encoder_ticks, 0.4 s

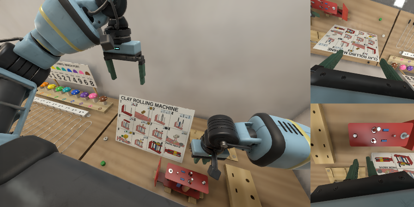R joints 99 32 -95 122 -99 86 -103, 354 -97 160, 0 0 -100, -23 97 0, 24. L joints 121 44 -73 99 -73 115 -120, 440 235 435, 0 0 -100, 0 100 0, 110. Torso joints 485. Base. Camera 135 26 617, 72 24 -65, 31 -95 0
3178,2413,968,3436,927,3025,880,24,3421,2544,1216,3170,1215,3355,688,110,485,0,0,2048

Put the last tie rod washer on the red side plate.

3140,2552,960,3340,894,2979,1121,24,3420,2544,1215,3169,1214,3355,687,110,486,0,0,2048
